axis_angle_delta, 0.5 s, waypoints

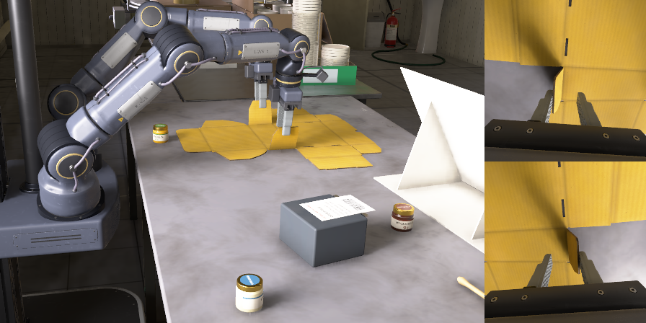R 610 -85 66, -1 16 -99, 0 -99 -16, 42. L 611 151 67, 0 -15 -99, -1 -99 15, 38. Base. Camera 135 -1556 532, 23 91 -35, 97 -23 2

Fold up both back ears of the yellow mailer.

right position: 0.1 5.2 -2.2; rotation: 1.00 -0.01 0.00 18.9; gripper: 3.6
left position: 0.0 -5.1 -2.1; rotation: -1.00 -0.01 0.01 18.8; gripper: 3.6
base: 0.0 0.0 0.0
